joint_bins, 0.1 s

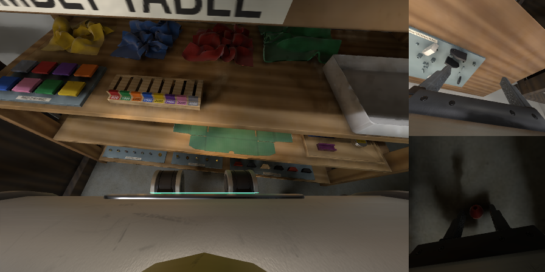R joints 7 32 -99 29 4 -14 -8, 109 -459 21, 6 -30 -95, -98 -20 0, 53. L joints -12 133 60 81 113 -109 -146, 381 342 983, 44 16 -88, -19 98 8, 110. Torso joints 14. Base. Head 0 62. Camera 104 0 868, 47 0 -88, 0 -100 0

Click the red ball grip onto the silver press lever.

128 128 128 128 128 128 128 0 128 128 128 128 128 128 128 255 128 128 128 128 128 128
